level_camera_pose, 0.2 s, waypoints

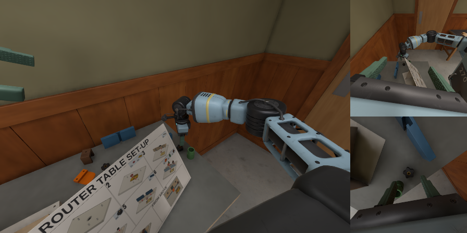R 29 503 506, -1 100 0, -14 0 99, 62. L -263 67 220, 74 40 53, 49 21 -84, 110. Base. Camera 594, 0 57 82, 100 0 0
R507626376499600500486500599062 L434517305574540553549521416110 B500500500

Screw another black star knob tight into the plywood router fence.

R507632377499600500486500599062 L434517305574540554550521416110
